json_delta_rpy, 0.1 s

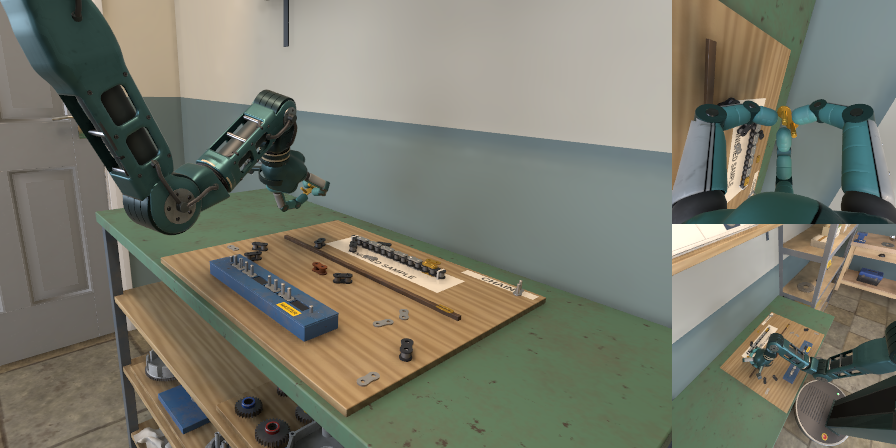R 579 157 131, 79 25 -56, 61 -23 76, 19, tips 0 -17 136, 16 9 136, -15 9 136. Base. Camera -4 -648 368, 60 74 -30, 78 -62 3

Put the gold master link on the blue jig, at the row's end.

{"arm": {"position": {"x": -4.4, "y": -5.6, "z": 0.1}, "rotation": {"roll": -6.8, "pitch": -2.5, "yaw": 4.7}, "grip": 0.03}}
